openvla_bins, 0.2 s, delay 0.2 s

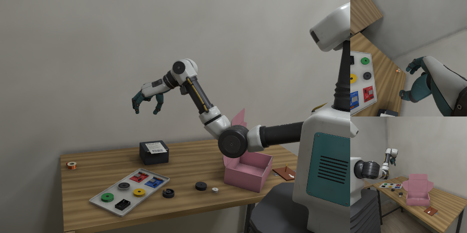R -108 -23 1224, -27 76 59, -95 -11 -30, 54, tips 15 13 124, 24 83 125, 6 82 125, -10 40 66, -21 39 59. Base. Camera 1510, 4 -95 -32

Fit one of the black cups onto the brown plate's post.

138 160 132 121 110 113 158 128 128 128 128 128 128 128 128 128 128 128 128 128 128 128 128 128 128
